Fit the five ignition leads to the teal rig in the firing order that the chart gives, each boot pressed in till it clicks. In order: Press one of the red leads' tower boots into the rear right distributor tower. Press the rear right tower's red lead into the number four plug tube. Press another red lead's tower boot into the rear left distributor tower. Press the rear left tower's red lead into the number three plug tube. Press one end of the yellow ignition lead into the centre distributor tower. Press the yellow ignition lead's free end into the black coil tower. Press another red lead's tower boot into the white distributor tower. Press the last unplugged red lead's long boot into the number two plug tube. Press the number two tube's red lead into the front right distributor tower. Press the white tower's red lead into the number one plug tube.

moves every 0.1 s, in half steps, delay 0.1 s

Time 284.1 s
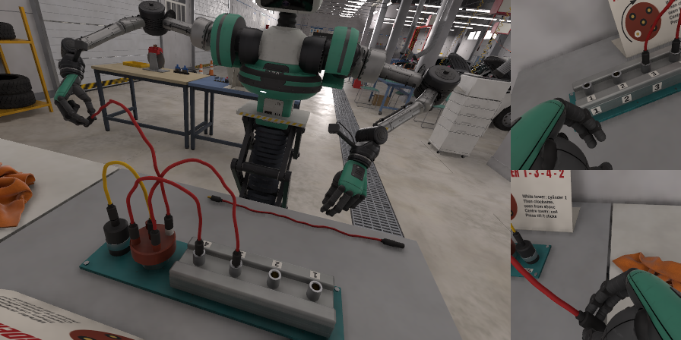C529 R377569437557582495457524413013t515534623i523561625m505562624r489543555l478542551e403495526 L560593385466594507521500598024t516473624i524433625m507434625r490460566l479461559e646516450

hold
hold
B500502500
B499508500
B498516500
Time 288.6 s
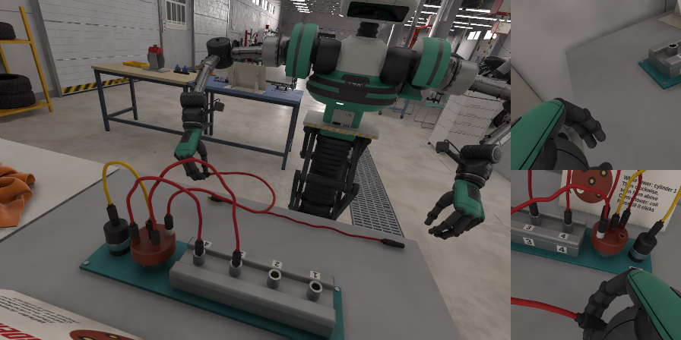C529 R473595412538592501456519412012t514534623i524560624m510562624r489543555l478542551e469519513 L627593372467594508522500598024t516473624i524433625m507434625r490460566l479461559e713516437

R597534468513530519500
R600532472512532513500
R601528476508534508500
R602526480505534505500
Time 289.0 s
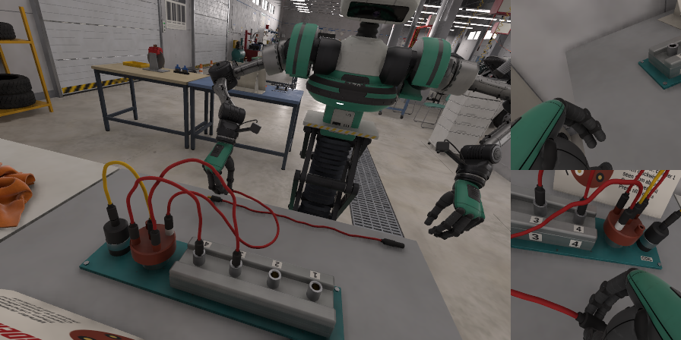C529 R493602405528596504437521425012t513534623i523560624m507562625r489543555l478542551e475539505 L627593372467594508522500598024t516473624i524433625m507434625r490460566l479461559e713516437

R603526483504534501500
R606526485504534501500
R603528483504534501500t508538479
R603526482504534499500
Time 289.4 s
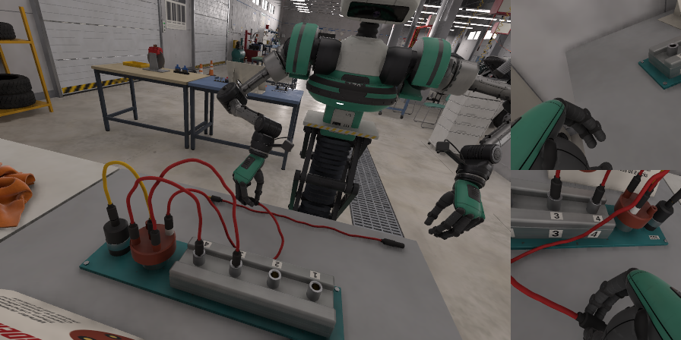C529 R514608401527596500420523444012t514534623i523560624m507562625r489543555l478542551e486557494 L627593372467594508522500598024t516473624i524433625m507434625r490460566l479461559e713516437

R600526480506534500500
R600522478511534501500t505531485i498487495m498482491
R594522473515534502500t504529487i498488496m498484492
R591520468518534504500
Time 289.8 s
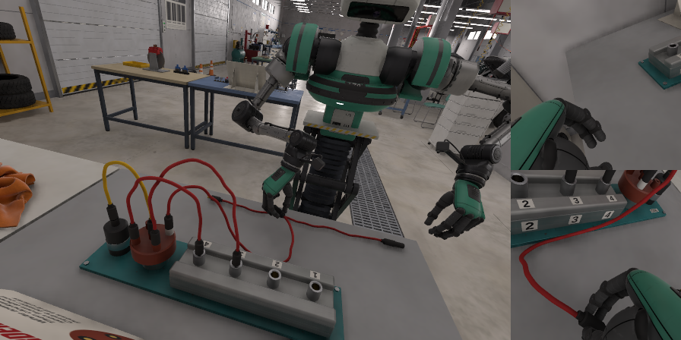C529 R535613397527596498409524466012t516534623i524561625m506561624r489543555l478542551e504568481 L627593372467594508522500598024t516473624i524433625m507434625r490460566l479461559e713516437

R588518465519532503500t505533484i498485494m500483491
R585516463521532501500t505536480i498482492m500481490e597490419
R578516465519530501500t504538479i497481492m499480490
R569518470516526500500m497480489
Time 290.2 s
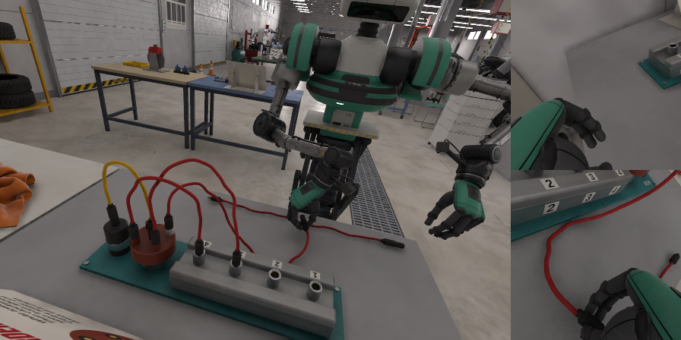C529 R553618390526597505404526493012t518534623i524562625m508561624r489543555l478542551e525570464 L627593372467594508522500598024t516473624i524433625m507434625r490460566l479461559e713516437

R552520478514518498500e555472450
R532522488508512500500e528476466
R515518494504506499500t502538479i499480492m499482490e510484481
R504512499e500492492
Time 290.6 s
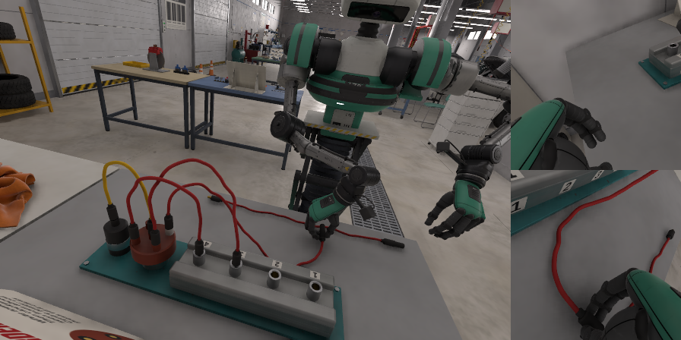C529 R565622385526596511404525509012t518534623i522562625m506560624r489543555l478542551e537565453 L627593372467594508522500598024t516473624i524433625m507434625r490460566l479461559e713516437

R500506500e495496497
Rt501535482i496486494m494481490e496500499
R500500500t500528487i496490496m494484492l500500499
Rt499525489i497491497m494485493
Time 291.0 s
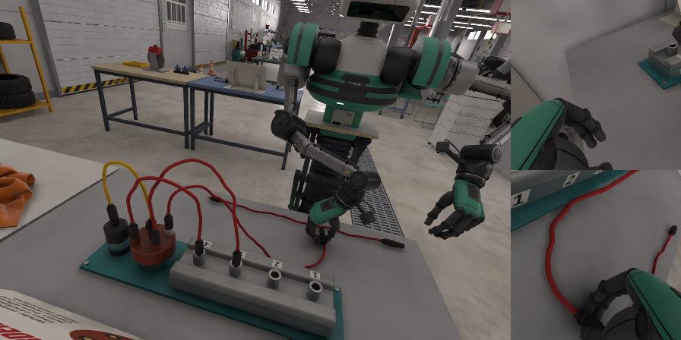C529 R565624385527596511404526510012t518534623i526561625m511560624r489543555l478542551e537563452 L627593372467594508522500598024t516473624i524433625m507434625r490460566l479461559e713516437

Rt500526488i497489496m496486493
Ri498488496m500487494l501500501
hold
hold
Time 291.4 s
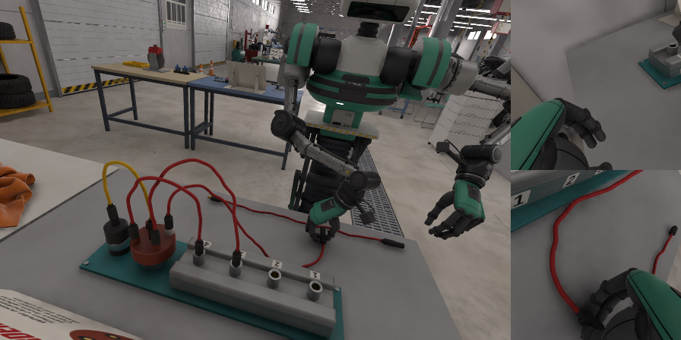C529 R565624385527596511404526510013t517534623i524562625m505560624r489543555l478542550e537564452 L627593372467594508522500598024t516473624i524433625m507434625r490460566l479461559e713516437

hold
R500502500t499515495i499493498m499493497 Lt499504500i500496500m500496500
R500504500t500501500i500499500m500499500e495496497
Rt500499500i500501500m500501500e495496495
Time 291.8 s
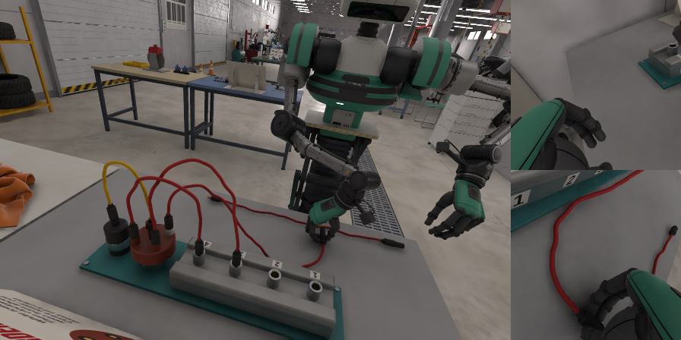C529 R565624385527596511404526510013t517534623i524562625m506561624r489543555l478542551e537564452 L627593372467594508522500598026t515474624i524433625m507433625r490460566l479461559e713516437

R498500501498500501500t500499500i500502500m500502500 Lt500501500
R499494502494500500500t500499500i500502500m500502500
R497488505489500499500t500499500i500502500m500503500e474508513
R496478507479500497500t499491500i500508500m500508500r500499502l500499501
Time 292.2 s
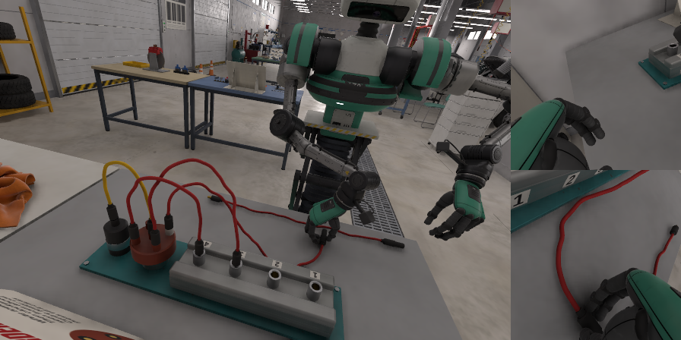C529 R565624385527596509404526510018t517531624i524565625m506563625r489543555l478542551e536564452 L627593372467594508522500598032t515477624i524430625m507430625r490460566l479461559e713516437

R495468512472498497500t498490500m500508500r500498506l501498505
R489464515470494495500i500505500r500499504l501497504
R482464519474488496500t499497500r500499506l500499504
R473466524484480500500m500501500r500499505l500500503
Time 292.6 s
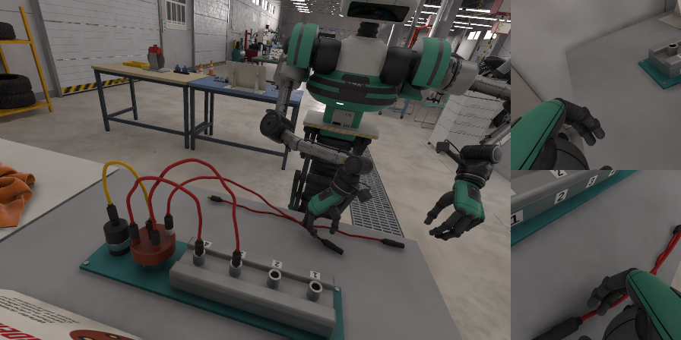C529 R564618386529595493404529503035t516522624i524572625m506571625r490541560l478540555e527567459 L627593372467594508522500598032t515477624i524430625m507430625r490460566l479461559e713516437

R468468527493472504500
R462470529497466505500
R460472529499464504500r500500501l501500501e434484523
R458472530500464506500
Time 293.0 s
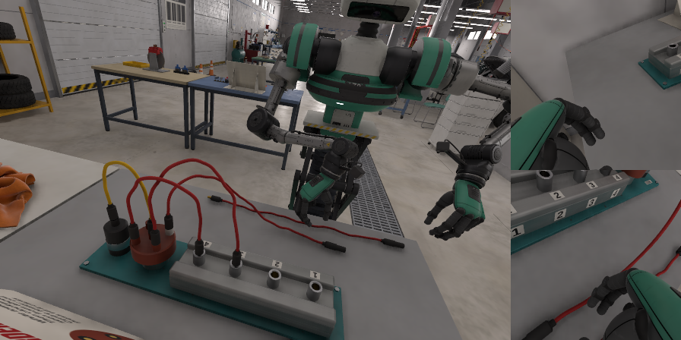C529 R558611392529595490405528483036t516521624i524573625m506572625r490540565l478540558e515568466 L627593372467594508522500598032t515477624i524430625m507430625r490460566l479461559e713516437

R454474531500464506500r500500501l500500501
R445478533498464507500l500499501
R435484536496464507500
R427488536494464510500
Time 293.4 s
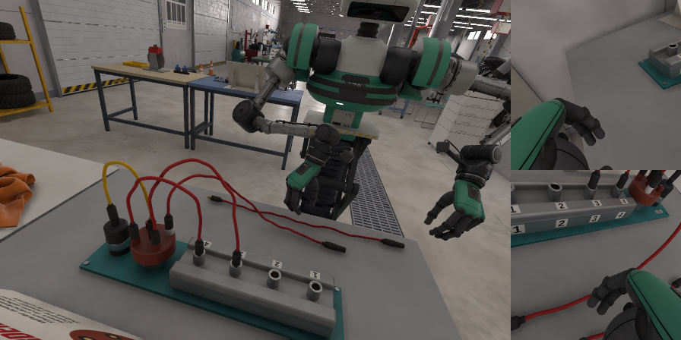C529 R548606398527596497412523459036t516521624i524573625m506572625r490540566l478540559e501563473 L627593372467594508522500598032t515477624i524430625m507430625r490460566l479461559e713516437

R423492537494464510500
R423492537494466510500
R423492537494466508500
R421492537491466506500 L499504504499500496500
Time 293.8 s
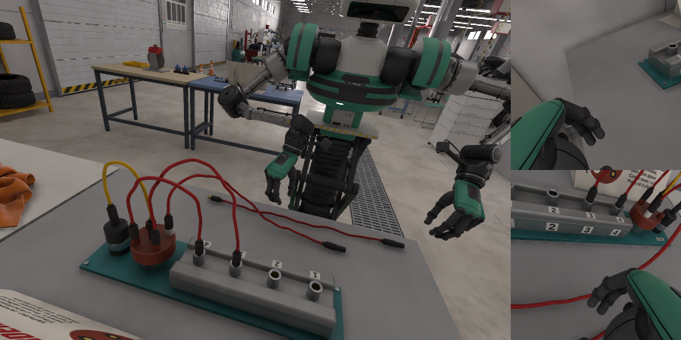C529 R532604406520598499424515436036t516521624i524573625m506572625r490540566l478539559e485554487 L627593372467594508522500598032t515477624i524430625m507430625r490460566l479461559e713516437

R421494537492464508500 L496508509498500492500
R421496537494466510500 L490518519496502485500
R418498534497468513500 L486526526494502479500
R412504529500470516500 L484534535494502470500
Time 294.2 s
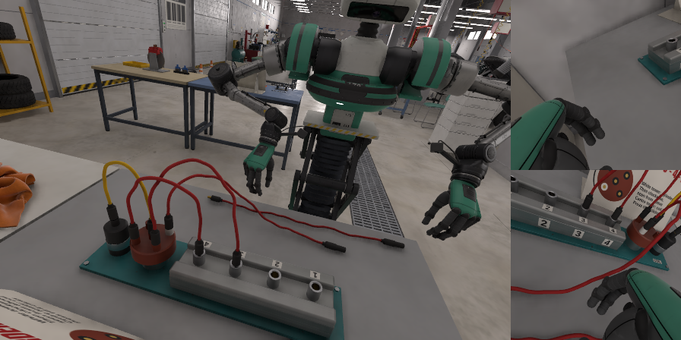C529 R516603414514599498442507419036t516521624i524573625m506572625r490540566l478539559e473536503 L626595374472596506522500598032t515477624i524430625m507430625r490460566l479461559e713517437

R412510527503472520500 L483538538493502467500
R410514526504474524500 L480540540491502465500
R410516526505474526500 L480540540491502467500
R415520524506476523500 L483536538492502469500
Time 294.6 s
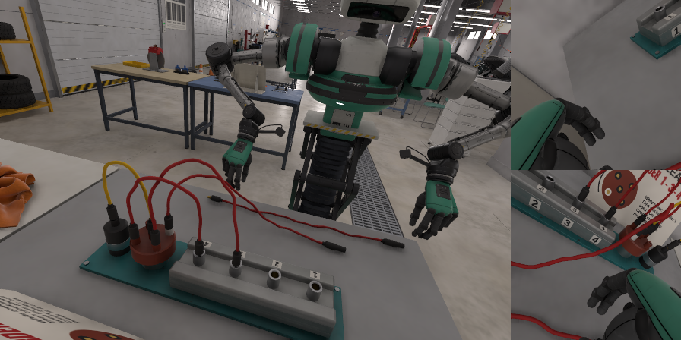C529 R497604420500600501460501408036t516521624i524573625m506572625r490540566l478539559e470521511 L624603381494600501524500597032t515477624i524430625m507430625r490460566l479461559e709527433

R427524521505480519500 L486530533493502473500
R452526515504486514500 L490522523495502481500
R473522509502492508500 L493514514499502488500
R490512503 L498506507
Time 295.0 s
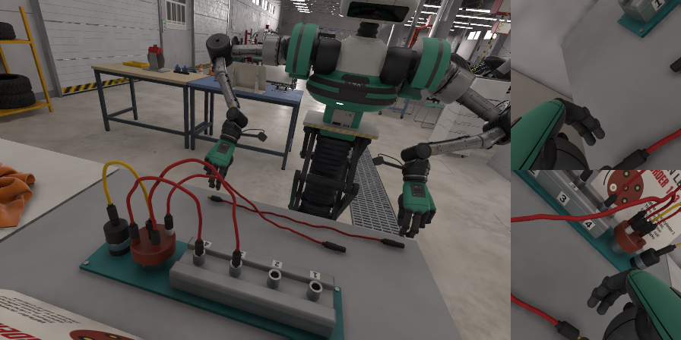C529 R482609425486599504474500404036t516521624i524573625m506572625r490540566l478539559e469515514 L621609388512599496526501597032t515477624i524430625m507430625r490460566l479461559e703537431

L499502502499500498500
hold
hold
R502508499 L497508503
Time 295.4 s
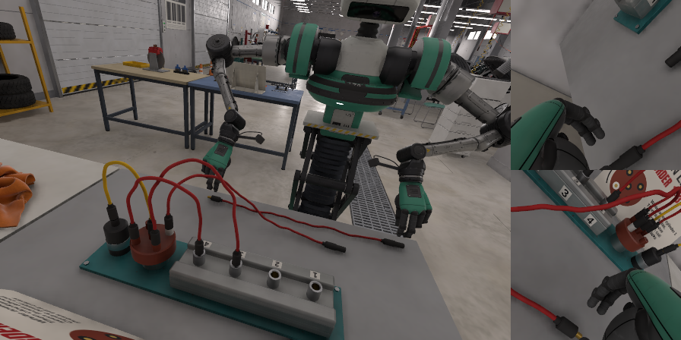C529 R480610425485599504475500403036t516521624i524573625m506572625r490540566l478539559e469516514 L621610389515599496526500597032t515477624i524430625m507430625r490460566l479461559e702539430

R502518499 L493518504
R504534499499498498500 L487532507
R503542497 L484542508499498498500
R501544498 L486544508
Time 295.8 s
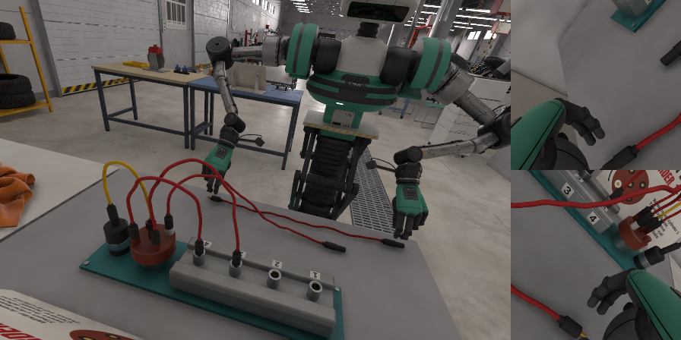C529 R481614425485599504475500403036t516521624i524573625m506572625r490540566l478539559e469518513 L620614390515599496526500597032t515477624i524430625m507430625r490460566l479461559e700542431

R500538500 L493540504
R500534500 L500534500
R498528501 L502528499
R498520501 L504522499
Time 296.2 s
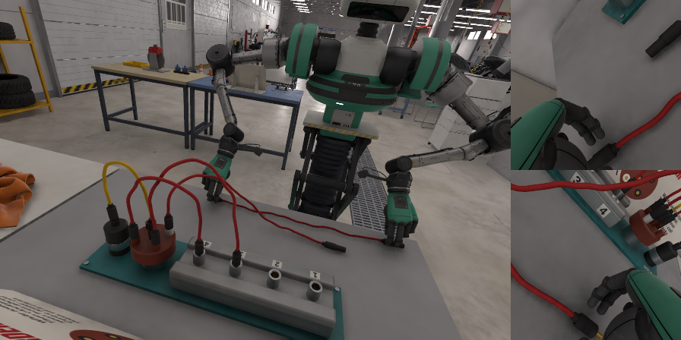C529 R481623425486599504476500403036t516521624i524573625m506572625r490540566l478539559e470525512 L618622391516599496525500597032t515477624i524430625m507430625r490460566l479461559e697547431

R498512501 L502514499
Rm500501501 L500506500
R499508502i500501501
Li500500501
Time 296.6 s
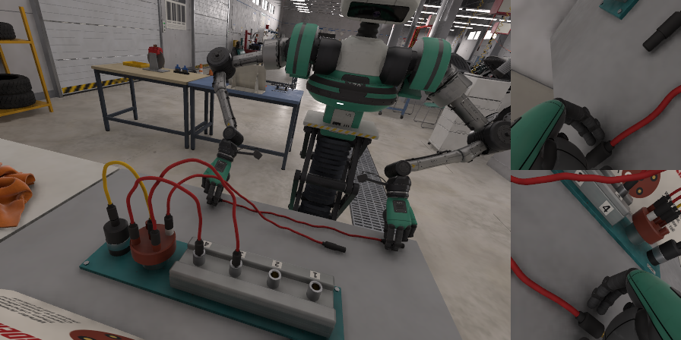C529 R481625425486599503476499403036t516521624i524572625m506572625r490540566l478539559e471527511 L618625390515599495525501597032t515477624i524430625m507430625r490460566l479461559e696548431

hold
R499508502502500499500t499502501i500499501m500497500 Lt500497500i500501501m500503500
R499504502t499507500i500493500m500491499 Lt500491500i500506500m500508500
R499500502t500511500i500488500m500487500 L501502502t500488500i500511500m500512500
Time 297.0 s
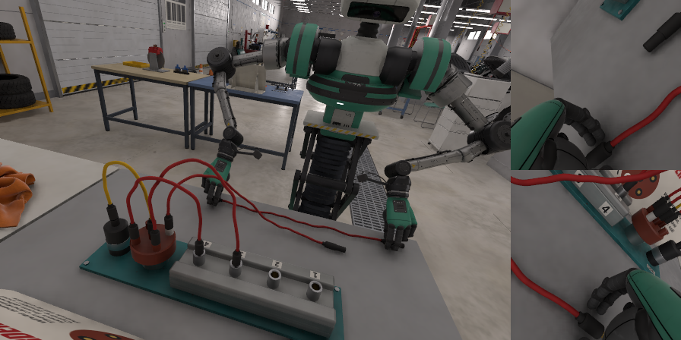C529 R481625424486599502476499403034t515522624i524570626m506571626r490540566l478539559e471526511 L618625390515599495525501597029t515475624i524431626m507431625r490460566l479461559e696548431

Rt500512500i500488500m500489500 Lt501484496i499510498m499507498r500500499l500500499
Rt501505499i499497499m500498499 Lt504470487i498518494m499513493r500500497l500500498
Rt502518494i498492497m500493496r500500498l501500499 Lt506459477i497520491m498519489l501500497
Rt504533485i497484493m499485492r500500497l501500497 Lt505462478i497521491r500500497
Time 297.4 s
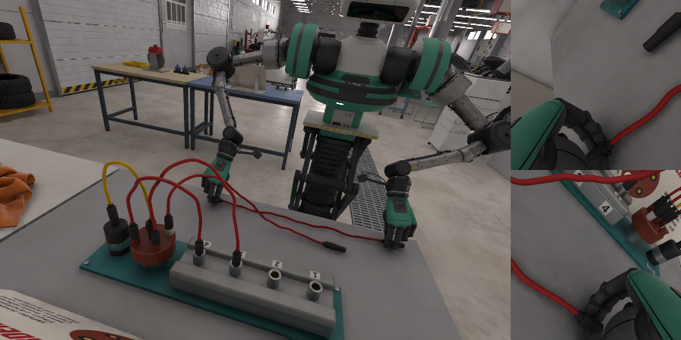C529 R481625425486599503476500403016t515531624i524562625m506562625r490540566l478539559e471526512 L618625390515599495525501597012t515465623i524438625m506438624r490460564l479461558e696548431

Rt505540478i497478490m499480489 Lt505462479i496522491m500521489r500500497l501499497
R500500500t505538479r500500497l501501497 Lr500500497
Rt505538479i497477490m499479489r500500497 Li498523490m504519490r500500497l500500498
Rl501501498 Lt503462479i500524490r500500497l500500498
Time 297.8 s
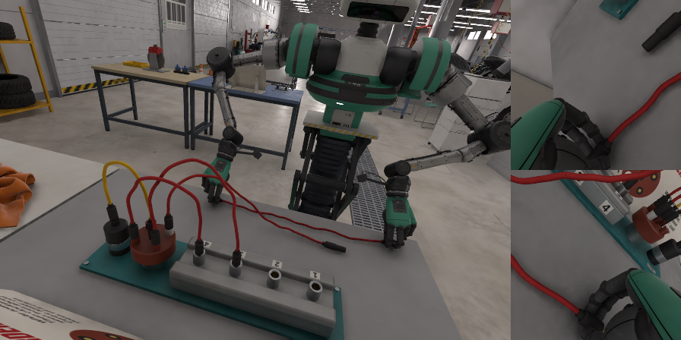C529 R481625425486599503476500403012t516534623i525561625m507561624r490540562l479540556e471526512 L618625391515599496525500597010t517465623i520437625m500442623r491460561l479460554e696548431

Rt505539479i493480491r500500497l500500498
Rt507536481i490487494m499481490l500500498 Lt501461478m505516492r499499498l500499498
Rt507529488i492490496m500484493r500501497l500500498
Rt507523491i495490496m500487494r500501497l500501498
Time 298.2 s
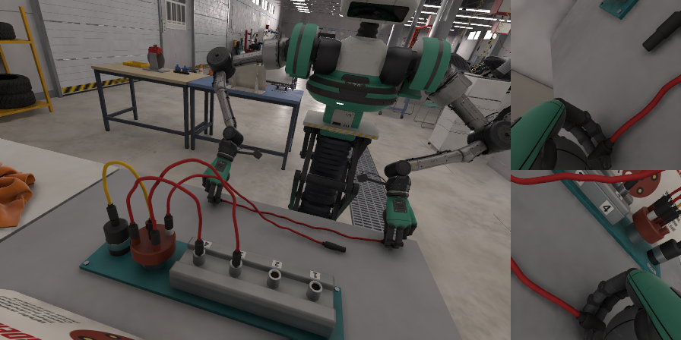C529 R481625425486599503476500403012t513534623i525559624m507561625r490540559l479540553e471526511 L618625390516599495525500597011t518466624i523438625m508441623r490459558l479460552e696548431

R500498500499500498500i496488496 L498502501501500504500t499462479i497520491m495515493r500499499l500499499
R500496500498502494500r500501498l500501499 L498500501502500508500t499463481i497518493m495513495
R501494498497506488500t504525490i498486495l500501499 L500496500504498514500t500465482i498517493r500499499
R501490498495510483500t502527489m498487494r500502499 L499490498505496519500m499514493r500499499e519476501
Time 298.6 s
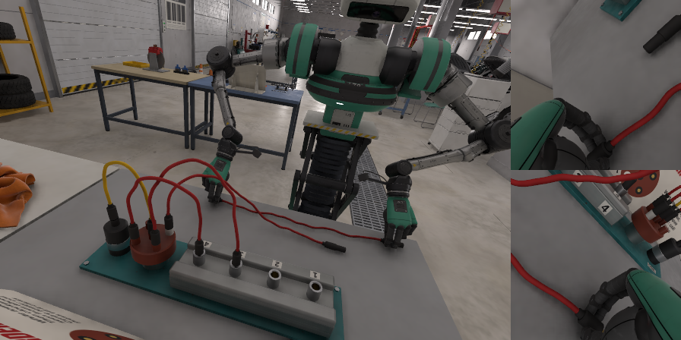C529 R481624425489599503475500403012t517533623i523559625m507561624r490541556l478541551e471525512 L618625391512599496525500597011t515466623i522439625m506440624r490459557l478458551e697547432

R501486498493514479500t502528488i498487495m498486493 L498486499505496526500t502466483m499515493e524468504
R502484499492516475500 L498482499506496531500t502467484r500499499
R502482499490516471500t501528488 L498482501507494535500
R502482499488516470500 L498480499507494535500
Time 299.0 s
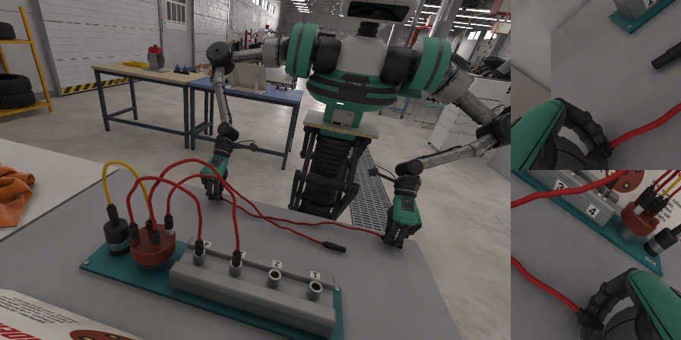C529 R482622424505600498465500406011t517534623i523559625m506560624r490543556l478542551e470522513 L617622391494600501521500598011t513465623i524439625m506438625r490458556l478458551e702542433

R505476495487518472500m500486494 L494476500505494534500
R507470494487520474500 L489468497505492534500
R512462491488522476500 L483462498505488534500
R515454486488524478500t501527489i498487495m499487494 L478454495503486534500
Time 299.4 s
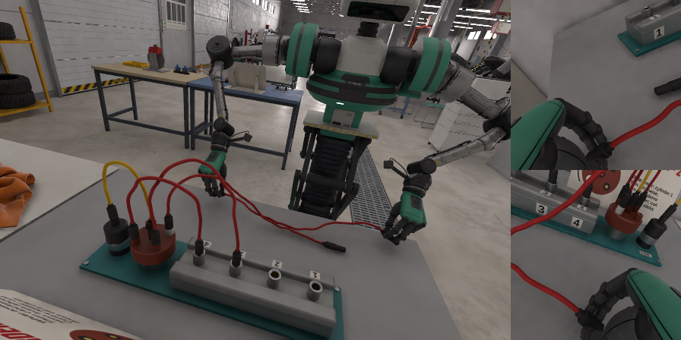C529 R483616423523597487453499412012t517534624i523560625m507560625r490543556l478542551e469517514 L614616391470595504515500599011t513465623i524439625m506438625r490457556l478458551e707535436

R518450483489524480500t500526489 L474452494502486532500t505467484m499517492
R520448482487524481500 L471450493502484532500
R522448480485524481500t500525489i498487495m499488494 L467448492502484531500
R524448479485524481500t501526489m499487494 L465450493500484531500
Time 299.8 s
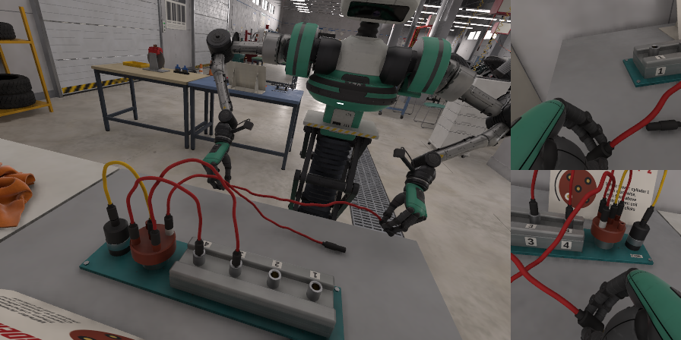C529 R488605419533591474438499421012t516533624i523560625m507560625r490543556l478542551e469511515 L608606389448586502504500600011t513465623i524439625m506438625r490457556l478458551e709532437

R524454479485522481500t501525490 L464454491499486529500
R520460480485518483500t502527489 L467462492498486525500
R515470486489512488500 L473470493498490517500
R510480491492508492500t502526489m499488494 L482480496499494511500
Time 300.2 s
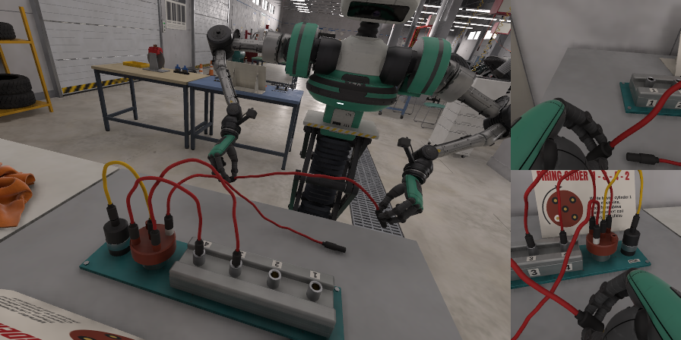C529 R492596414538583459427500431013t515533624i523560625m507560625r490543556l478542551e469508515 L600596387433574495494500600011t513465623i524439625m506438625r490457556l478458551e708534438

R505490497 L491488498500496506500
R501496498
hold
hold
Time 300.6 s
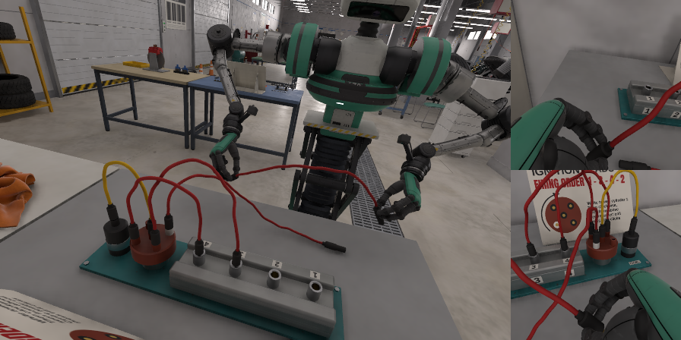C529 R493594413539581456426500433013t515533624i523560625m507560625r490543556l478542551e469507516 L598594387431572494491500600011t513465623i524439625m506438625r490457556l478458551e707536438

hold
B501496500
B502486500
Lt506467484i497518492 B504473500
B506461501
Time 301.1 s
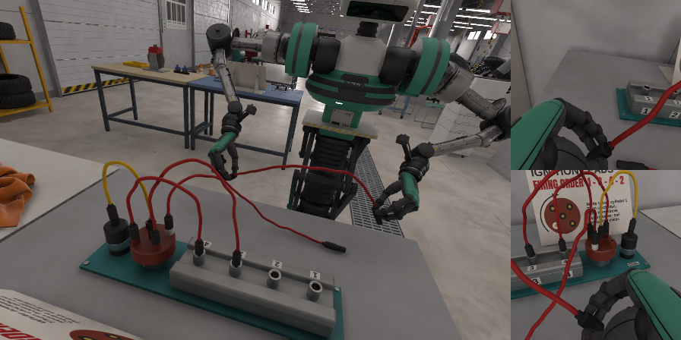C529 R491594413539581457426500433013t515533624i523560625m507560625r490543556l478542551e467508516 L596594387430571494491500600011t513465623i524439625m506438625r490457556l478458551e705536438

L488498501 B508452501
B509447501
B509447500
B508450500
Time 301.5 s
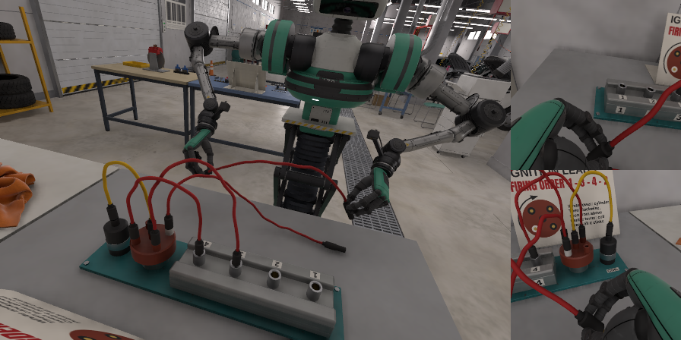C529 R469595416540581457426500433013t515533624i523560625m507560625r490543556l478542551e448508518 L575594390431572494491500600011t514466623i524439625m506439624r490457556l478458551e687536441

B507456500
B505466501
R504498501 B503479501
hold
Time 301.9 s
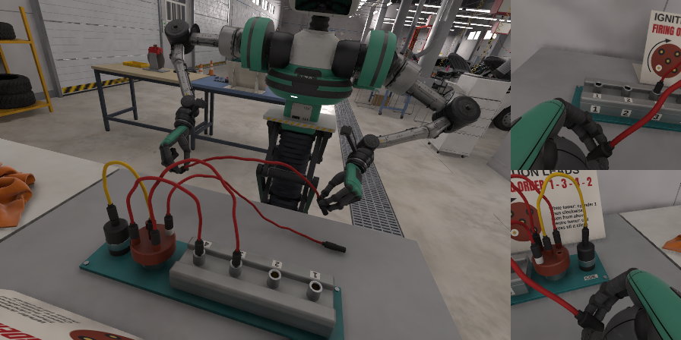C529 R453595418540581457426500433013t515533624i523560625m507560625r490543556l478542551e430508520 L558594392431572493491500600011t514466623i524439625m506439624r490457556l478458551e668536443

hold
hold
hold
hold
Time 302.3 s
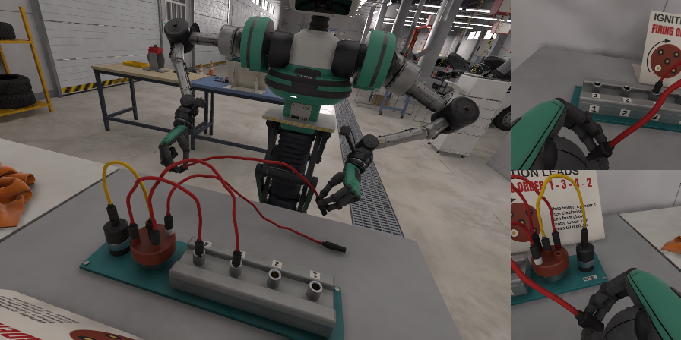C529 R453594418539581457426500433013t515533624i523560625m507560625r490543556l478542551e428507521 L558594392431572493491500600011t514466623i524439625m506439624r490457556l478458551e666536444

hold
hold
hold
hold
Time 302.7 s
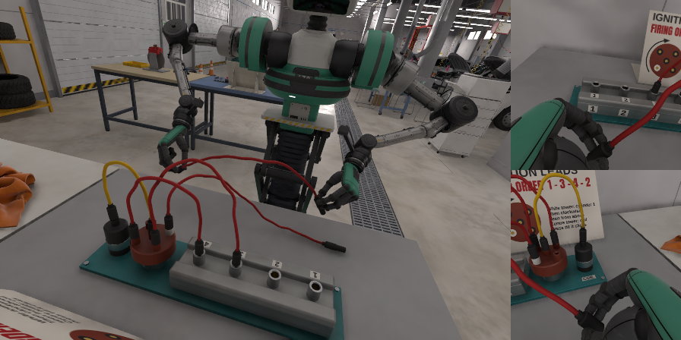C529 R452595418540581457426500433013t515533624i523560625m507560625r490543556l478542551e428508521 L557594392431572493491500600011t514466623i524439625m506439624r490457556l478458551e666536444

hold
hold
R496496493498502499500 L496496493500498502500
R494492483495504495500 L493494481499496504500
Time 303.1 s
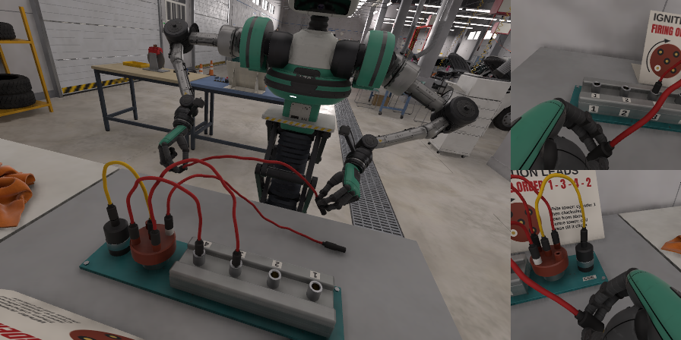C529 R453594418540581457426500433013t515533624i523560625m507560625r490543556l478542551e428508521 L558594392431572493491500600011t514466623i524439625m506439624r490457556l478458551e667536444

R492486467490510492500 L489490464498494509500
R488480454485514489500 L483486449497490513500
R483474440480518487500 L477482436496486517500
R480472431478520485500 L473482426497484519500
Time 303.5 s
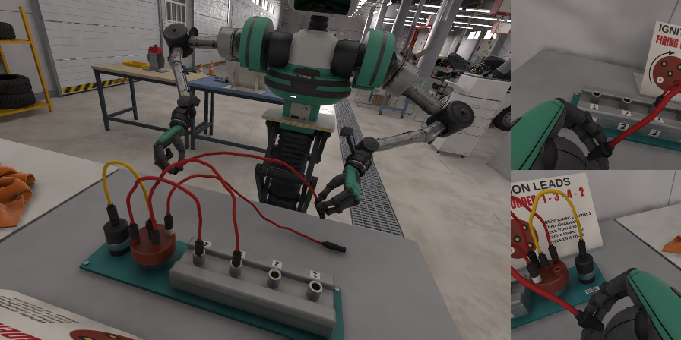C529 R450591410541574447421499439013t515533624i523560625m507560625r490543556l478542551e428511520 L555592384426566489485500599011t514466623i524439625m506439624r490457556l478458551e664539443

R479474427478520485500 L469482421497484519500
R483478424478518487500t502528488m498486494 L465486420496484517500e452544475
R487488425481516488500t503532485i498484494m498485493 L459492420496486516500
R491498426482514488500t503536483i497482493m498483492 L452500419495488514500t506467484i497519492
